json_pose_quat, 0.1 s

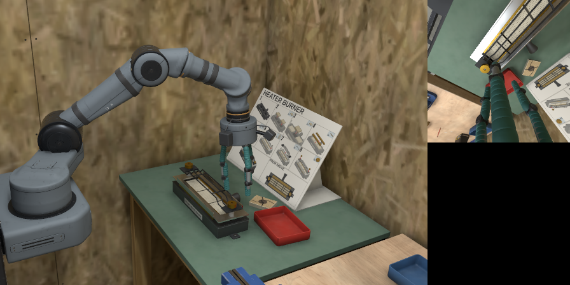R 597 -31 137, 5 -10 -99, 11 99 -9, 67. Base. Camera -110 -1090 826, 46 79 -40, 87 -49 3
{"arm": {"position": [0.597, -0.031, 0.137], "rotation": [0.029, 0.056, 0.997, -0.047], "gripper": 0.067}, "base": [0.000, 0.000, 0.000]}

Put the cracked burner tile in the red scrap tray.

{"arm": {"position": [0.644, -0.012, 0.134], "rotation": [0.053, -0.049, 0.991, -0.108], "gripper": 0.076}}
